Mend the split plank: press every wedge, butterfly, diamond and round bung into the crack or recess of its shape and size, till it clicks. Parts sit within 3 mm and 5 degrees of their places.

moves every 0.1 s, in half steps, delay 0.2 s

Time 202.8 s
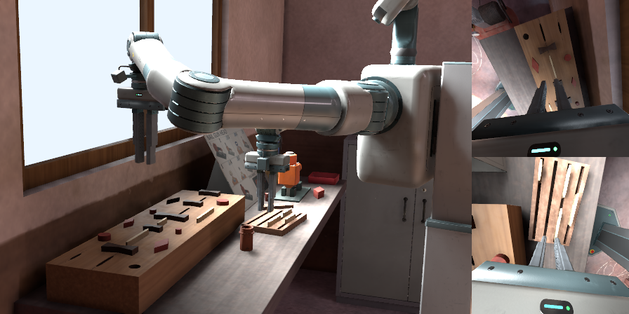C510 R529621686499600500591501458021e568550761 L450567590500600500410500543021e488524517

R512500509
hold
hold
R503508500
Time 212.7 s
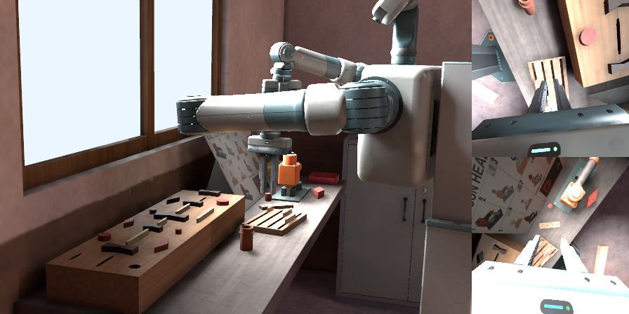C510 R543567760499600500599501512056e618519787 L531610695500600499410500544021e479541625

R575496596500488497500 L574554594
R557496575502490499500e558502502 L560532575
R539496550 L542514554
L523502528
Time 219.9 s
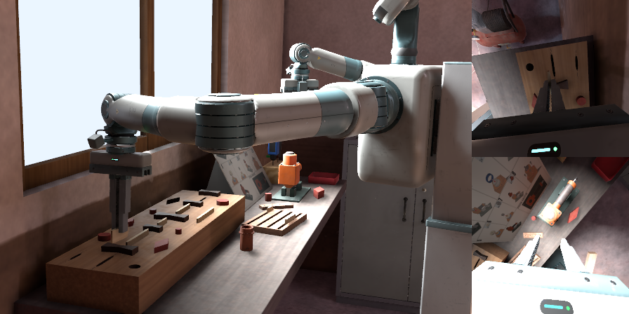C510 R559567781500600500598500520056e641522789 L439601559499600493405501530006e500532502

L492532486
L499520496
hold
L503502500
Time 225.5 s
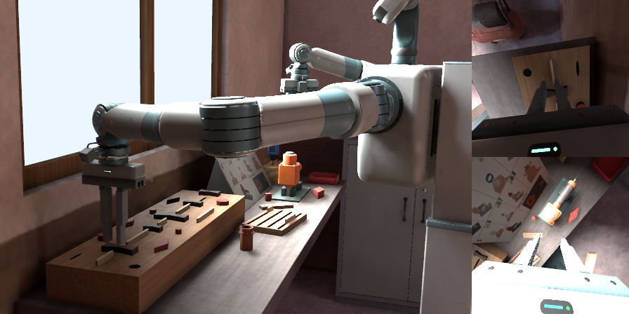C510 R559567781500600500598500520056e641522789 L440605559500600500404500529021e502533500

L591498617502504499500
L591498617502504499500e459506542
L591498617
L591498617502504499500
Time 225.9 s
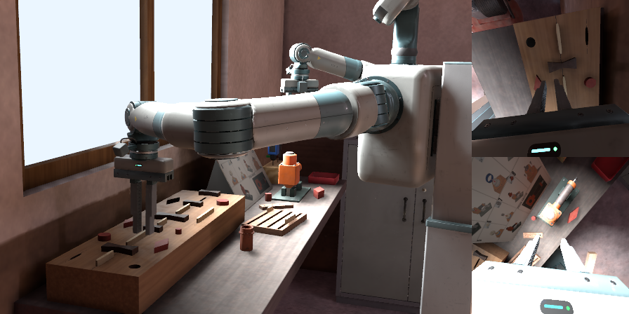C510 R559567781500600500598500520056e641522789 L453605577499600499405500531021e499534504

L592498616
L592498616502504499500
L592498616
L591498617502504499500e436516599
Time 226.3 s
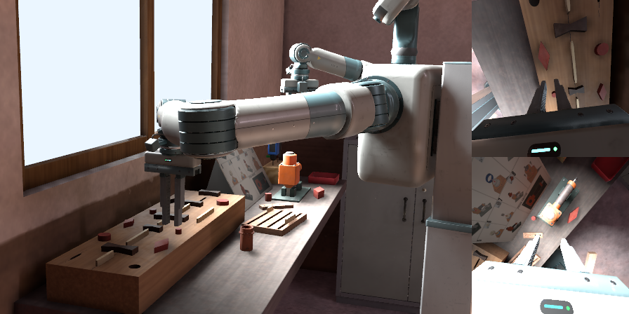C510 R559567781500600500598500520056e641522789 L468605595499600500406500533021e492536512

L591498617500504497500e434514613
L591498617500504497500e435512622
L592498616502504499500
L592500616502504499500
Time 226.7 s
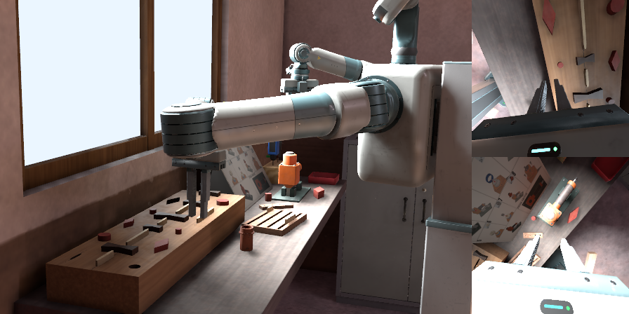C510 R559567781500600500598500520056e641522789 L482605614500600500406500535021e482539526

L592498616500504500500
L592498616500504500500
L592498616500504500500
L591498617502504499500
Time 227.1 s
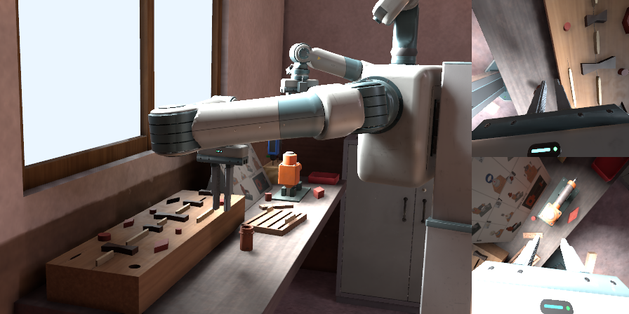C510 R559567781500600500598500520056e641522789 L497605632500600499407500537021e473541548

L590498615502504499500
L590498615502504499500e498510663
L591502614e509508665
L591510614502504499500
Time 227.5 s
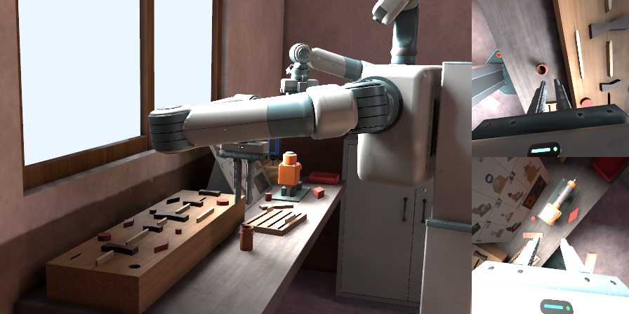C510 R559567782500600500598500520056e641522789 L511605651500600499408500539021e469544575

L590524613
L588542609502504499500
L584556605
L582566601502504499500
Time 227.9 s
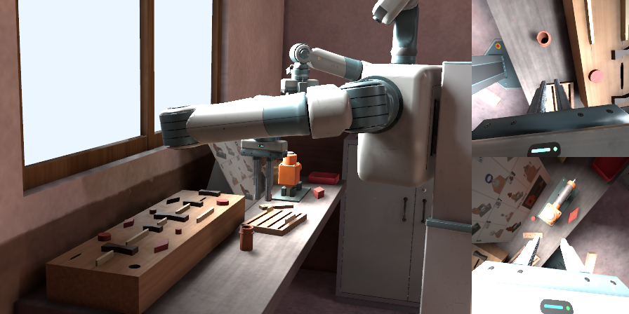C510 R559567782500600500598500520056e641522789 L526607670500600499409500540021e472546601

L581566600
L578556599503504500500
L572544591
L555526569
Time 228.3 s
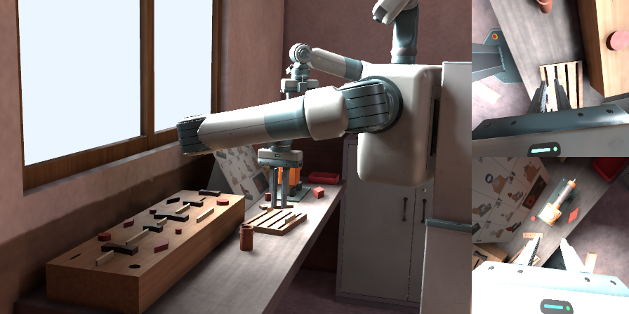C510 R559567782500600500598500520056e641522789 L539618686501600499409501542021e480554622

L538512544
L519502523
hold
hold
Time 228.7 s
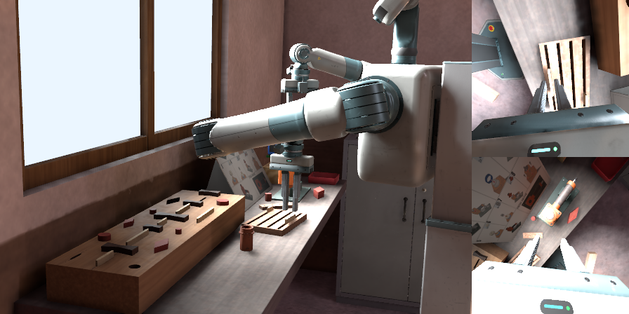C510 R559567782500600500598500520056e641522789 L547622697500600499410500543021e488558636

hold
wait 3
L499498496
hold
L499498496
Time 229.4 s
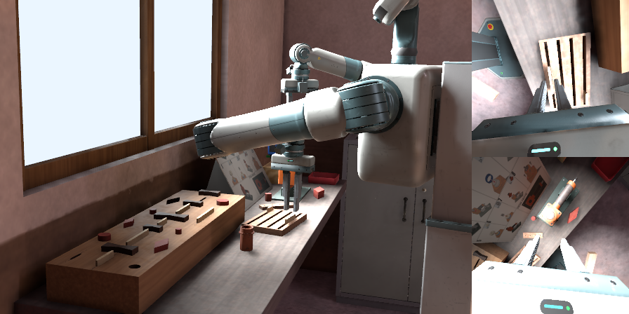C510 R559567782500600500598500520056e641522789 L548622698500600500410500543021e489558637

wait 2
L500508497
L499518498
L499528498
L499534498
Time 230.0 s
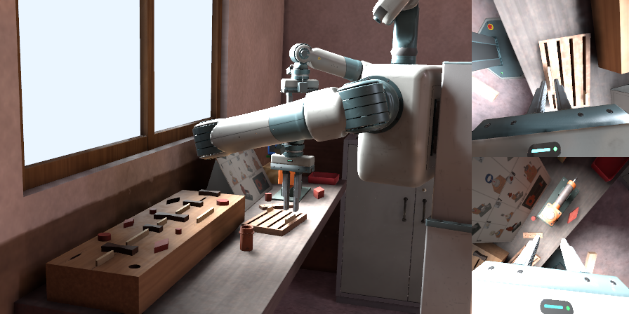C510 R559567782500600500598500520056e641522789 L548622698500600500410500543021e489558637

L500532497
L500524497
L502514499
hold
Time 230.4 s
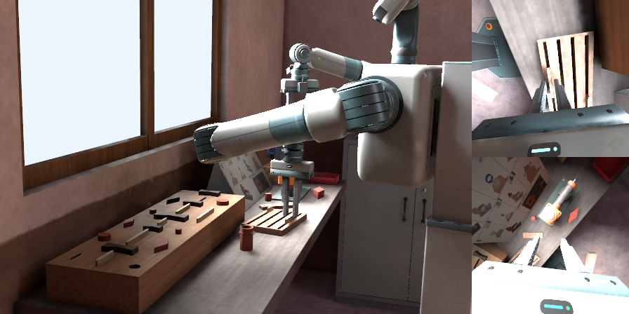C510 R559567782500600500598500520056e641522789 L548628698500600500410500543021e490561636

hold
L500498497500500500479
L500498497
hold
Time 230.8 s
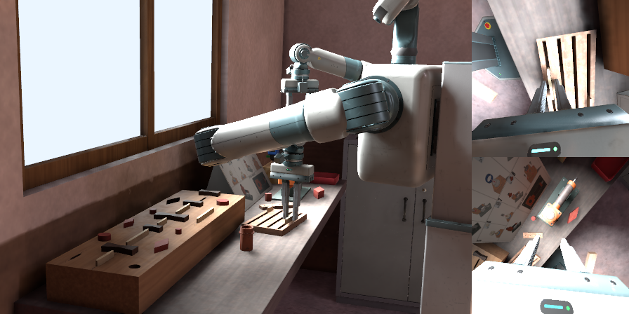C510 R559567782500600500598500520056e641522789 L548630698500600500410500543021e490562636

hold
L500496497
L500486497
L500470497
L495442496
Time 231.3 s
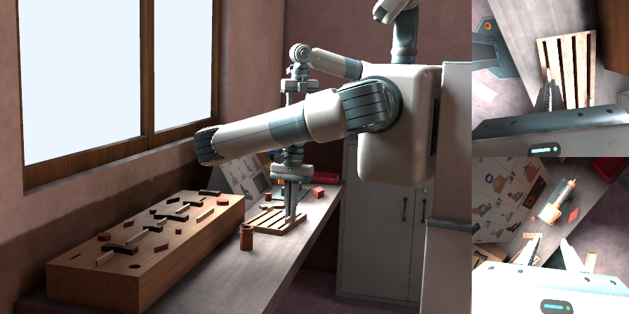C510 R559567782500600500598500520056e641522789 L548630698500600500410500543006e490562636

L483418497
L459402495500498500500
L437396492500496500500
L413400489502494499500
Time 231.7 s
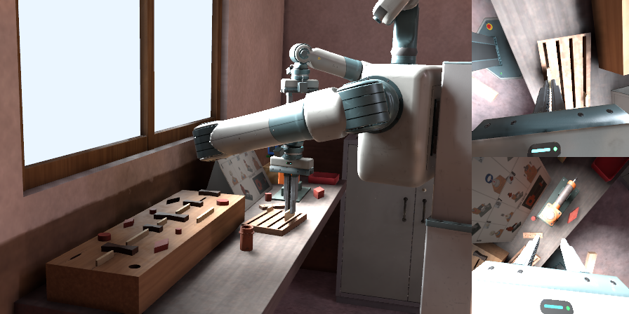C510 R559567782500600500598500520056e641522789 L547622698500600500410500543006e489558636

L397408489502494499500
L385428488503494500500
L377448488503492500500
L372470487503492500500e463472426
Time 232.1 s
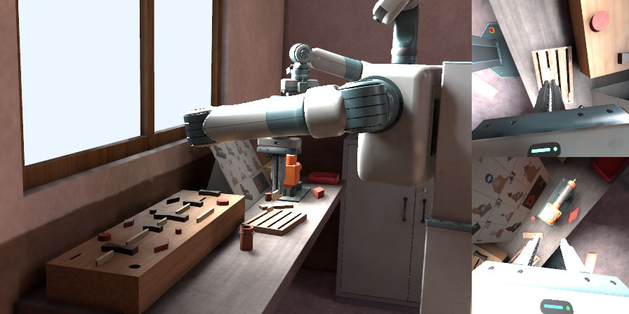C510 R559567782500600500598500520056e641522789 L535607697501600501409500541006e482548630

L368484485504492499500
L365494485504492499500
L366496487504492499500
L366498487503490500500
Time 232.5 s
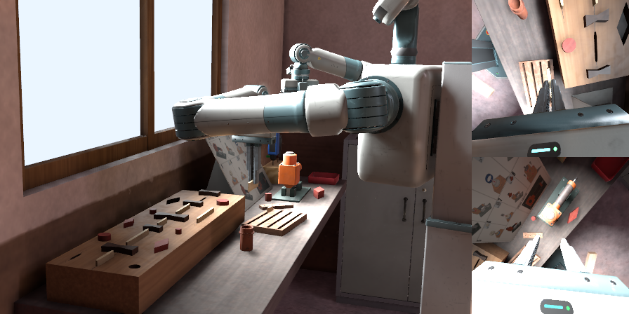C510 R559567782500600500598500520056e641522789 L515600696501600502407500537006e476543619

L369500487503492500500
L376506487504492502500
L392514488504494502500
L423528490503494500500
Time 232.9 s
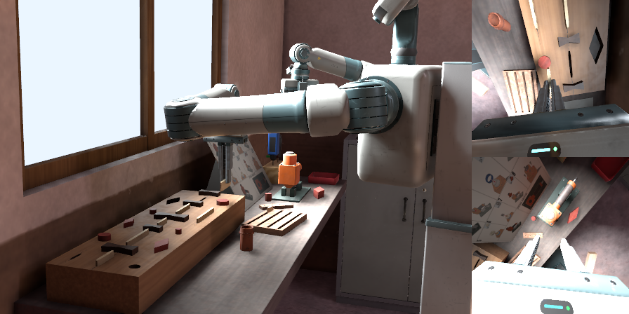C510 R559567782500600500598500520056e641522789 L493600695502600504405501532006e473542609

L451538494
L476538495
L490530497
L498518497
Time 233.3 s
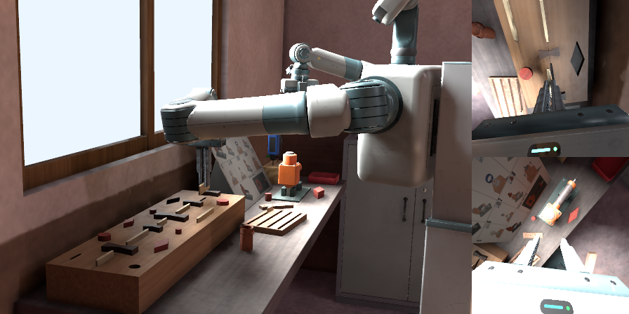C510 R559567782500600500598500520056e641522789 L479604693502600505404501529006e472544605

L500506497501500502500
hold
hold
hold
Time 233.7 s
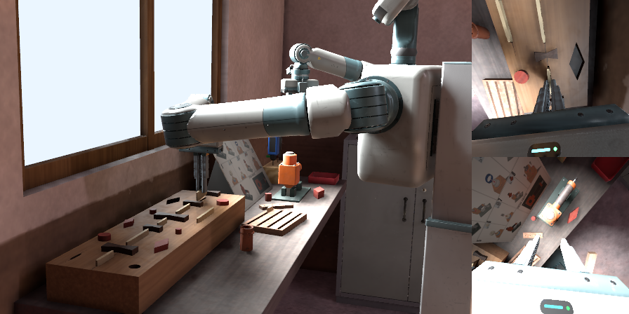C510 R559567782500600500598500520056e641522789 L477608693502600505404500529006e472546604

L502504499
L502508499
L499512496
L500512493
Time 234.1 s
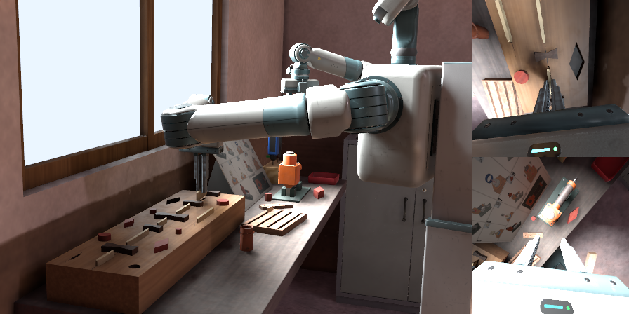C510 R559567782500600500598500520056e641522789 L477608693502600506404500529006e472546604

L498512494494500502500
L502510499490500503500
L501512502490500503500
L501514502492500503500
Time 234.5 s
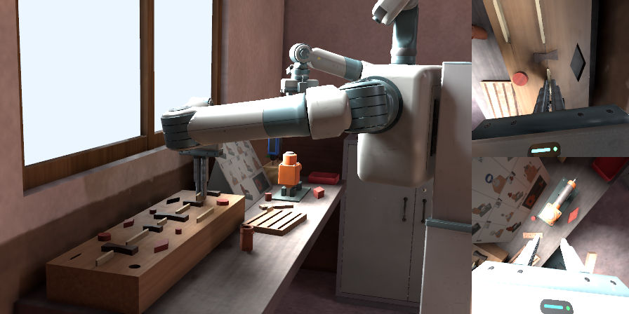C510 R559567781500600500598500520056e641522789 L477611693501600504404500529006e472547604

L502520499e504502512
L502524499
L502524499
L500526497
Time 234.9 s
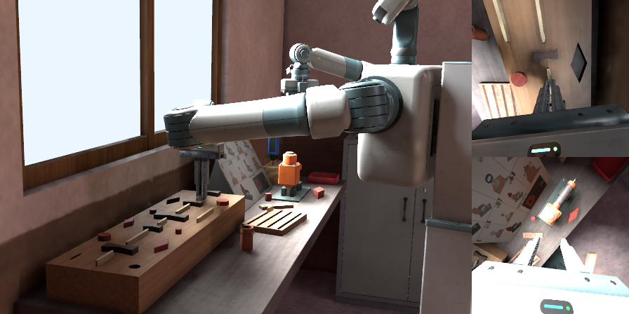C510 R559567782500600500598500520056e641522789 L477613693500600500404500529006e473547608

L500530497
hold
L502514499
L502498499
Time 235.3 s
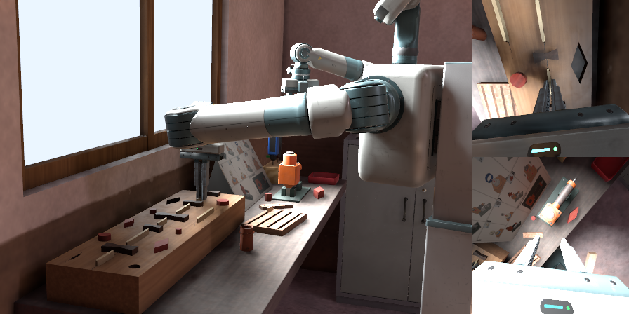C510 R560566781500600500598500520056e641522789 L477614693500600500404500529006e473547608

L502494499
hold
hold
hold
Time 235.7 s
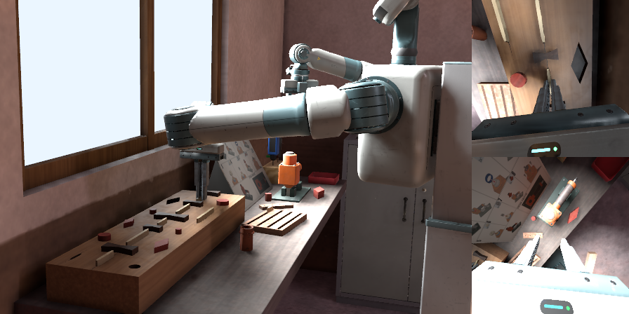C510 R559567782500600500598500520056e641522789 L477614693500600500404500529006e473547608

L502494499
hold
L500498497
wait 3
L500498497500500500510
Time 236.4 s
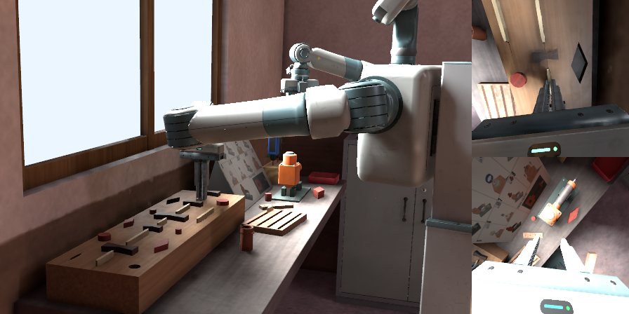C510 R559567782500600500598500520056e641522789 L477614693500600500404500529006e473547608

hold
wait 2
L502492499
L502480499
L506464501
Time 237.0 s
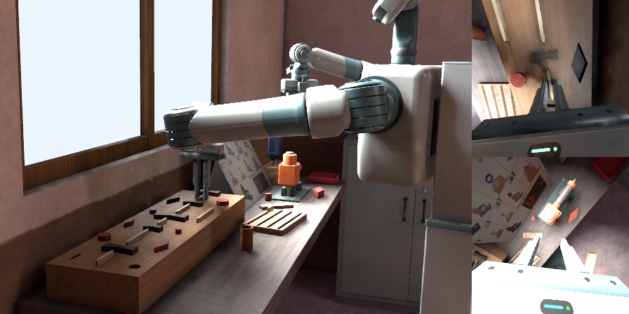C510 R559567782500600500598500520056e641522789 L477614693500600500404500529016e473547608

L511452505
L527452513500502500505
L552466527500504500500
L576482543500506500500
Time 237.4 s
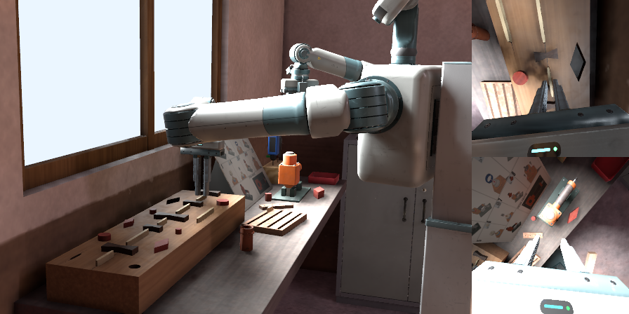C510 R559567782500600500598500520056e641522789 L478610694500600500404500529016e473545609

L599492557500508500500
L611496563500510500500
L618500567500510500500e537502587
L621504567500510500500
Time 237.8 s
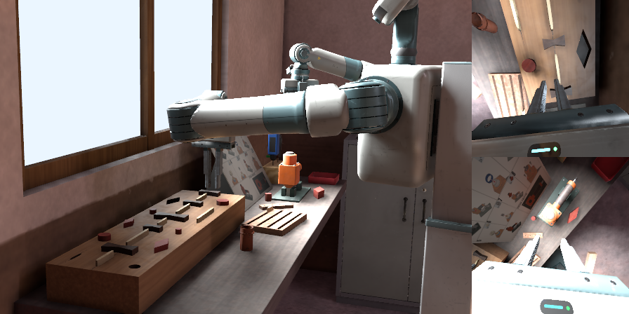C510 R559567782500600500598500520056e641522789 L488605700500600500405500532021e475543616

L621516570502510499500
L620532568502510499500
L616550566502510499500
L609564561500510500500
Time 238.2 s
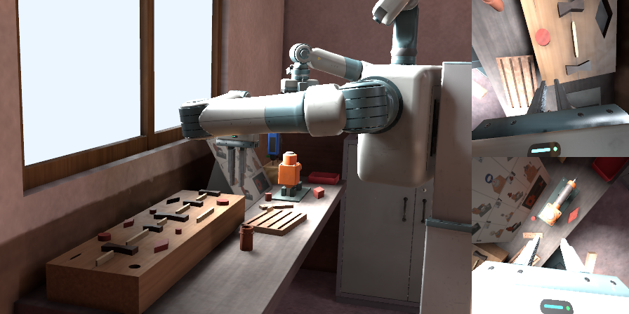C510 R559567782500600500598500520056e641522789 L507606711500600500407500537021e482544630

L601568557500508500500
L587564548502506499500
L564550533502504499500
L539532519
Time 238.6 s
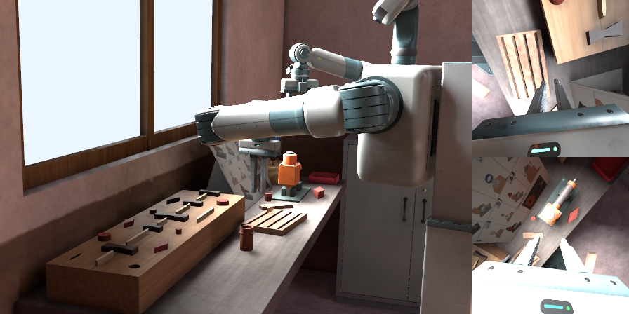C510 R559567782500600500598500520056e641522789 L524615721500600499409500542021e491550643

L519514509503502500500
hold
L502500499
L500498497500500500500
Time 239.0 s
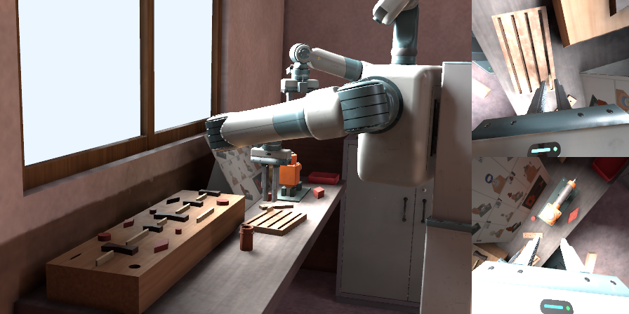C510 R559567782500600500598500520056e641522789 L533622726500600500410500544021e497555648

hold
L500498497
L500506497
L500514497
L500526497
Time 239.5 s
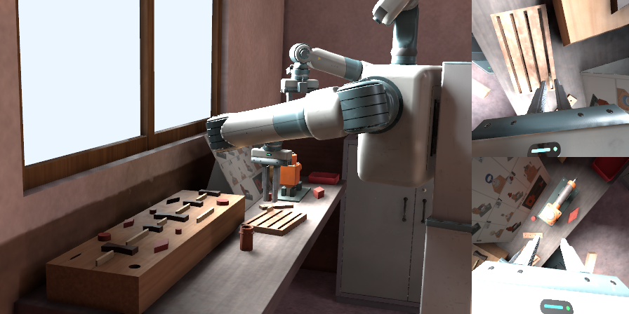C510 R559567782500600500598500520056e641522789 L533622726500600500410500544021e497555648

L502532499
L502532499
L500524500e505506504
L499514498e504500505
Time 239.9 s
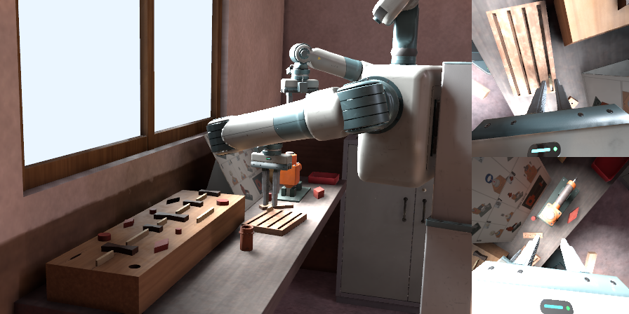C510 R559567782500600500598500520056e641522789 L533627726500600500410500544021e498557648

Le502500503
L500502497
L500500497500500500479
hold
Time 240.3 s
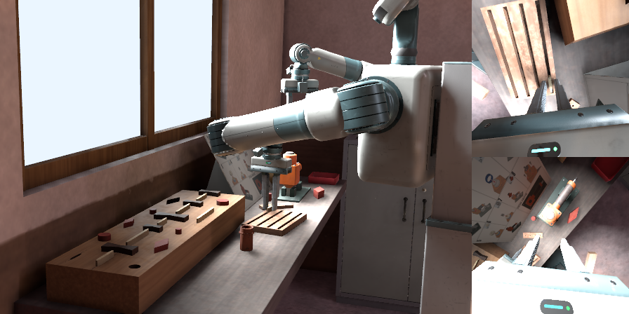C510 R559567782500600500598500520056e641522789 L533630726500600500410500544021e498558648

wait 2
L500496497
L500486497
L500470497
L497440492
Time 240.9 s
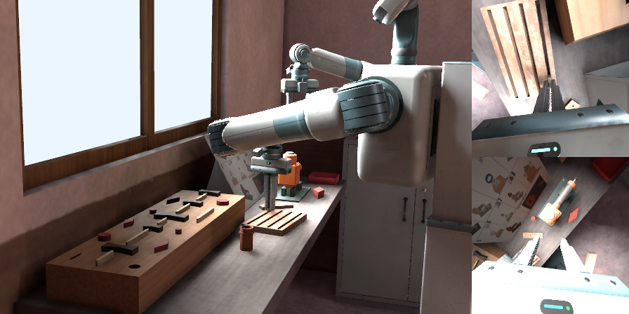C510 R559567782500600500598500520056e641522789 L533630726500600500410500544006e498558648

L491414484
L477394462
L462390438500498500500
L448396416
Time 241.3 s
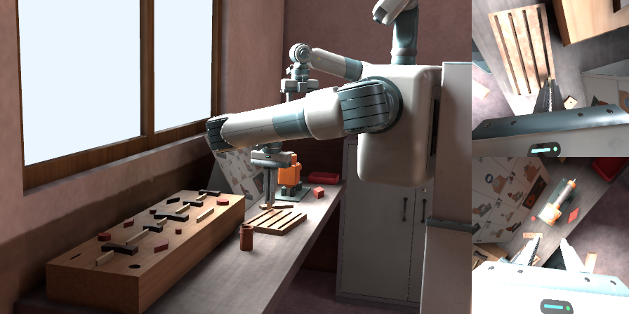C510 R559567782500600500598500520056e641522789 L532622726500600500410500544006e497554648

L438406402502498499500e432450414
L428430389500498497500e429464393
L422454381500496497500e431478379
L419478376e437494370
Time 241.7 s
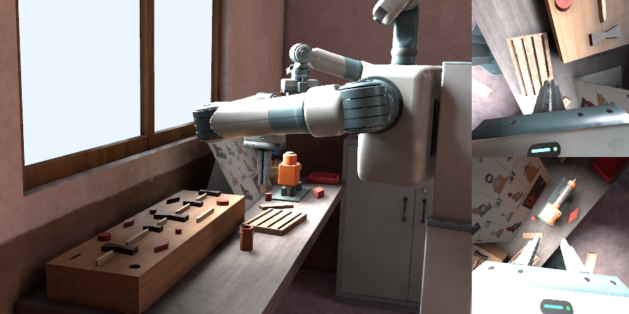C510 R559567782500600500598500520056e641522789 L525606715500600501410499543006e487546638

L418490372500496500500e445498367
L418496372500496500500
L417498373
L417498373502496499500
